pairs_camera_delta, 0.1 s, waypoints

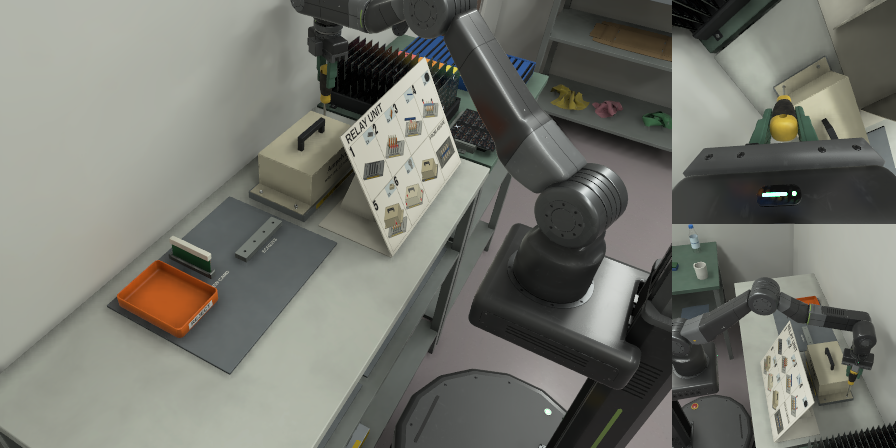R -25 -363 1481, -5 74 67, 55 58 -60, 31. Base. Camera 934, 5 -74 -68

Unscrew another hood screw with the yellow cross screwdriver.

position x=+0 y=+2 z=+1 rotation rx=-0.9 ry=+11.4 rz=+10.5 grip=-9 | base forward=+0 left=+0 turn_left=+0.0
